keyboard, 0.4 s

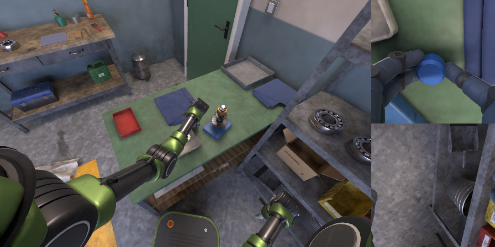R 432 920 119, 32 91 28, 69 -42 58, 126, tips 0 -75 146, 12 74 147, -12 74 147. L 57 799 590, 0 100 0, -18 0 98, 21, tips 0 19 143, 12 -18 145, -12 -20 146. Base. Camera 1642, 0 81 59, 100 0 0

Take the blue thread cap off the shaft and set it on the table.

L> d1 f2 x14 thumb 0 1 1 middle 0 1 -1
